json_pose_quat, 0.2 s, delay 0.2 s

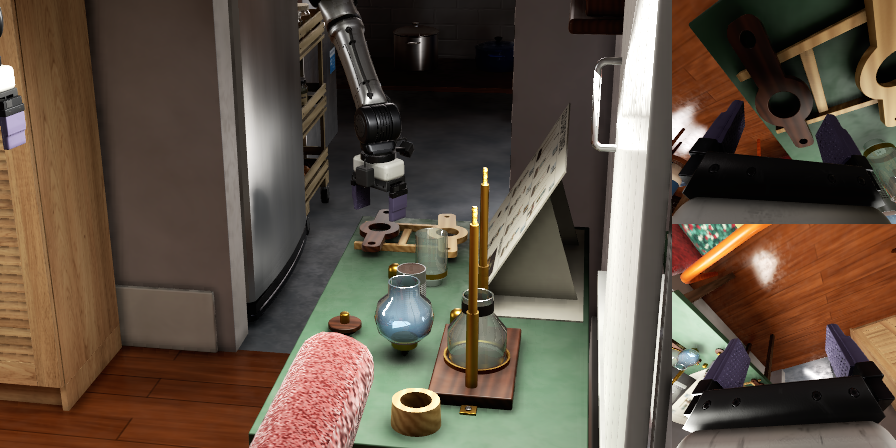R 537 12 379, 0 0 -100, 0 -100 0, 94. L -162 331 68, -1 0 -100, 36 93 0, 89. Base. Camera 1733 1199 845, -83 -42 -36, -44 90 -3
{"right": {"position": [0.537, 0.012, 0.379], "rotation": [0.000, 1.000, 0.000, 0.000], "gripper": 0.094}, "left": {"position": [-0.162, 0.331, 0.068], "rotation": [0.004, -0.181, -0.983, 0.000], "gripper": 0.089}, "base": [0.000, 0.000, 0.000]}

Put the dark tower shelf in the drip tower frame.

{"left": {"position": [-0.162, 0.331, 0.062], "rotation": [0.005, -0.182, -0.983, 0.000]}}
